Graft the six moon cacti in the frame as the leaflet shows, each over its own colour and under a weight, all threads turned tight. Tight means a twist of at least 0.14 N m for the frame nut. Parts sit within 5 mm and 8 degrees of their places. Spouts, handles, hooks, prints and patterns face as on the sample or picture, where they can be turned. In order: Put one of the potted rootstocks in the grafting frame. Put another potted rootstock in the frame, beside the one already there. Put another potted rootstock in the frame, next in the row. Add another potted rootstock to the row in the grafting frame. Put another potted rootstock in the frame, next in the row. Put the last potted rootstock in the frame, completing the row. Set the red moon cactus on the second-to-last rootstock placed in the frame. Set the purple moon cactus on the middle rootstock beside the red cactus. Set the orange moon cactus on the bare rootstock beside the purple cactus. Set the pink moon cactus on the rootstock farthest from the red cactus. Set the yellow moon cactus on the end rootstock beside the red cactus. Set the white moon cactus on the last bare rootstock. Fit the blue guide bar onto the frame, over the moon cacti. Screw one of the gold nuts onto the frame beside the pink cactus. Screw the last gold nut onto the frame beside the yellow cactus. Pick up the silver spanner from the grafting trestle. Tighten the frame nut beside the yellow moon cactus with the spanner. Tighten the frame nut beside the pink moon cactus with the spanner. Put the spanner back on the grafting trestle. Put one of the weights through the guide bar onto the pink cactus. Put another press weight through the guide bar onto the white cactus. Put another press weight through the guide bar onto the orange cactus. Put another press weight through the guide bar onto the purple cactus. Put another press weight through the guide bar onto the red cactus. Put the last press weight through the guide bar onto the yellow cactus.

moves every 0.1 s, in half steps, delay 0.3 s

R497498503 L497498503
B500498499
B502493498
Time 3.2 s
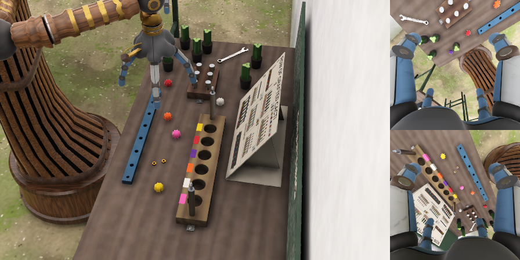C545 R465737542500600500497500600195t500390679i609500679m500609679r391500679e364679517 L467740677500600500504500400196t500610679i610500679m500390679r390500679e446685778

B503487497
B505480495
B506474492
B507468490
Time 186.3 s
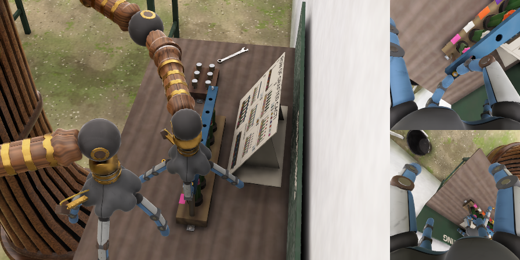C545 R449737411500600500517500598195t500390679i609500679m500609679r391500679e345679407 L490785478502599510509490599018t500519663i646500658m500481663r354500658e456707570

Lt500498497i496500504m500504496r505500505
Li493500506r507500506
Lt500497499i492500506m500505497r508500506
Li492500506r508500506
Li492500506r508500506
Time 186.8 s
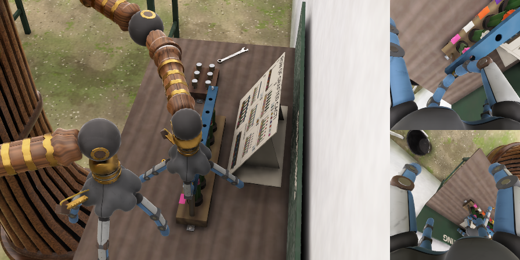C545 R449737411500600500517500598195t500390679i609500679m500609679r391500679e345679407 L490785478502599510510490599010t500514662i645500658m500485663r355500659e456707570

Li492500505r508500505
Li492500505r508500505
L499500504499514501500i492500505r507500504
L499500504500542503500i492500505r508500504
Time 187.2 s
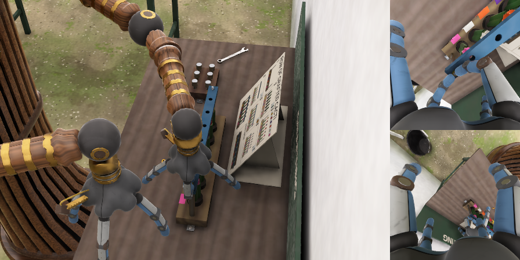C545 R449737411500600500517500598195t500390679i609500679m500609679r391500679e345679407 L490785478502599510510490599009t500514662i635500666m500485662r365500666e456707570

L499500504502568507500
L497500503502584510500
L497500503502592510500
L496500504502594510500
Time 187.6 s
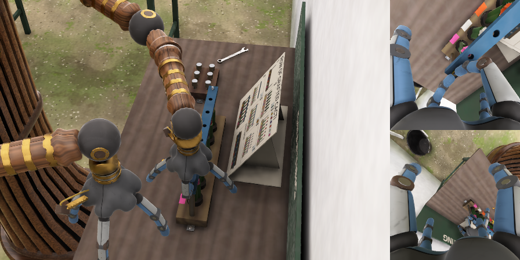C545 R449737411500600500517500598195t500390679i609500679m500609679r391500679e345679407 L490785478502599510531490595008t500513662i624500673m499486662r376500673e456706570

L496500504502594510500
L496500504502594510500
L496500504500594508500
L497500503500594508500
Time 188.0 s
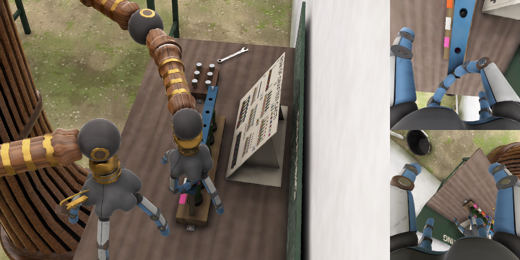C545 R449737411500600500517500598195t500390679i609500679m500609679r391500679e345679407 L490785478501599510579493561007t500513662i622500674m499486662r378500674e456705570

L499500504502594510500
L496500504502594510500
L496500504502594510500
L496500504502592510500
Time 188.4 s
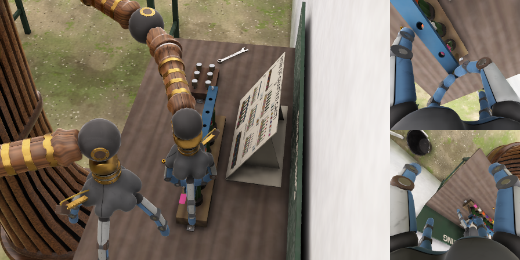C545 R449737411500600500517500598195t500390679i609500679m500609679r391500679e345679407 L490785478501599510599500484007t500513662i622500674m499486662r378500674e456704570

L497500506502592510500
L497500506502594510500
L497500506502594510500
L497500506500592508500
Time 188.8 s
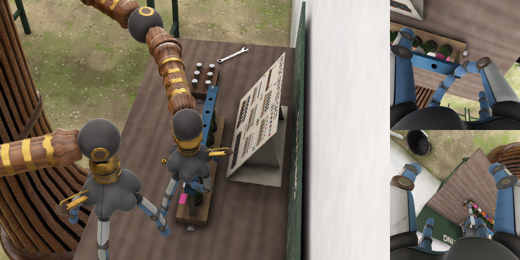C545 R449737411500600500517500598195t500390679i609500679m500609679r391500679e345679407 L490785478501599511570507429007t500513662i622500674m499486662r378500674e456703570

L497500506500592508500
L497500506502594510500
L497500506502594510500m501504497r501500501
L497500506502592510500
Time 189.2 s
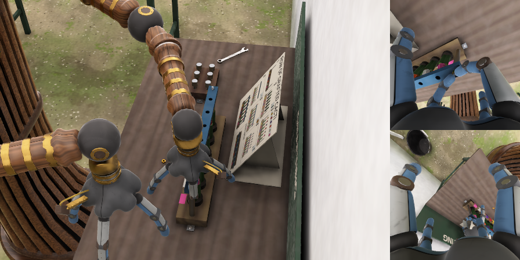C545 R449737411500600500517500598195t500390679i609500679m500609679r391500679e345679407 L490785477502599511506510401007t500513662i622500674m499486662r378500674e457703570

L499500504502592510500
L499500504502592510500
L499498504502592510500
L499498504502594510500
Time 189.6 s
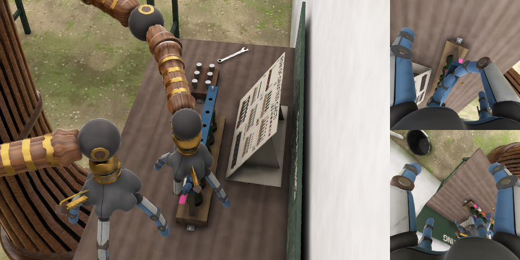C545 R449737411500600500517500598195t500390679i609500679m500609679r391500679e345679407 L490785478502599510439509422007t500513662i622500674m500487662r379500674e457702570

L499500504500594508500
L499500504500592508500
L499498504503592508500
L497498503503594508500
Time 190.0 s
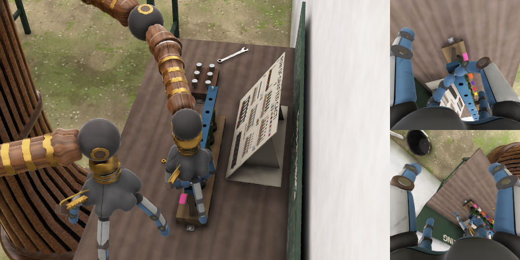C545 R449737411500600500517500598195t500390679i609500679m500609679r391500679e345679407 L490785478502599511402504482007t500513662i622500674m500487662r379500675e457701570

L497500503502592510500
L497500503502584510500
L496498504502574507500m500503499e490512488
L496498504502548504500t500499499m500501499
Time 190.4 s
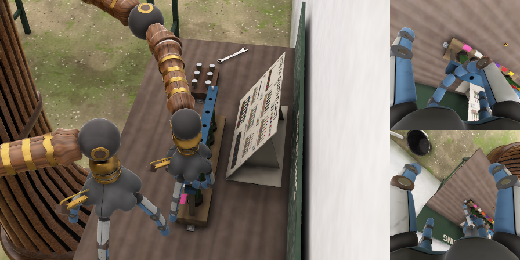C545 R449737411500600500517500598195t500390679i609500679m500609679r391500679e345679407 L490785478502599510414497551007t500513662i622500674m500487662r379500675e457701570

L496500504500518503500t500501500m500500499
Lt500502500m500499500
Lt500503500m500498500
L497498503t500503500m500497500
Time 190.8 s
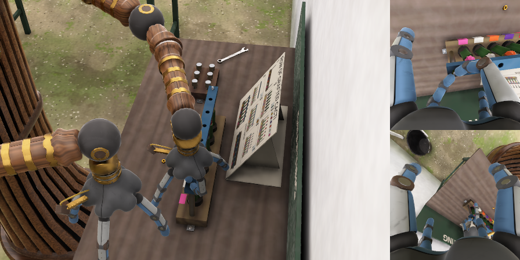C545 R449737411500600500517500598195t500390679i609500679m500609679r391500679e345678407 L490785478502599510452492587007t500513662i622500674m500487662r379500675e457702570

Lt500503500m500496500
Lt500503500i508500495r492500495
Li515500490m500498501r484500491
Li516500489r481500488
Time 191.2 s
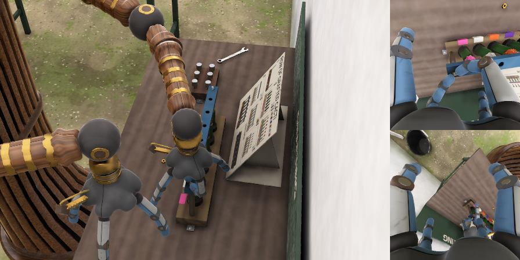C545 R449737411500600500517500598195t500390679i609500679m500609679r391500679e345678407 L490785478502599510453492588012t500516662i622500674m500485661r379500675e457702570

Li515500489m500499501r485500489
Lt500501501i510500492m500499501r493500494
Li507500495r495500496
Li504500497r492500493
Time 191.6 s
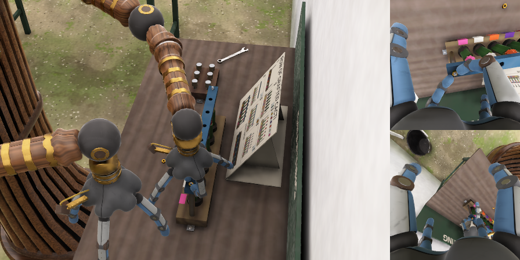C545 R449737411500600500517500598195t500390679i609500679m500609679r391500679e345678407 L490785478502599510453492588018t500519662i636500665m500482662r362500664e457702570

Lr495500496
Lr496500496
L499496504500476497500
L499496504498446493500
